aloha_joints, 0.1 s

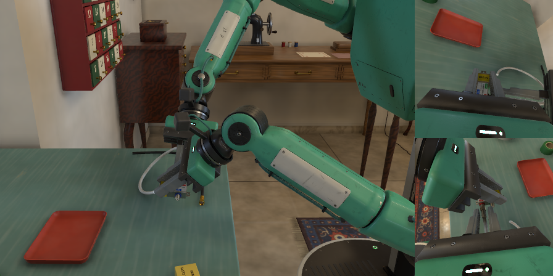R joints 112 -15 -145 69 22 16 -83, 688 229 76, 21 65 -73, 98 -17 13, 18. L joints 33 35 -22 103 -139 68 24, 732 264 76, 70 -28 -65, -18 -96 22, 24. Torso joints 569. Camera 731 940 453, -12 -92 -38, -99 13 0
[0.578, 0.604, -0.390, 1.797, -2.433, 1.190, 0.420, 0.22, 1.959, -0.262, -2.532, 1.210, 0.384, 0.272, -1.447, 0.16, 0.569]

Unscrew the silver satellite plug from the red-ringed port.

[0.579, 0.604, -0.390, 1.797, -2.431, 1.191, 0.421, 0.00, 1.855, -0.229, -2.486, 1.023, 0.279, 0.603, -1.107, 0.16, 0.569]
